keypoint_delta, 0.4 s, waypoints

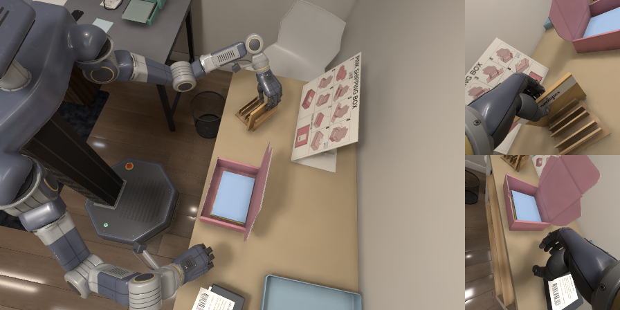R -59 837 38, 0 100 0, 81 0 59, 42, tips 15 19 124, 21 75 125, 4 76 125, -13 75 122, -28 78 110. L 196 848 631, 8 99 -9, -57 12 81, 19, tips 15 -30 125, 21 -64 125, 4 -63 125, -12 -64 121, -28 -66 110. Base. Camera 1753, 6 91 42, 100 -7 0

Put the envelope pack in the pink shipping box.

R500500500496500497504500503t500500501i500500500m500500500r500500500l500501500 L508500491497498501481505523t500492500i500506500m500508500r500508500l500509500 B500500500
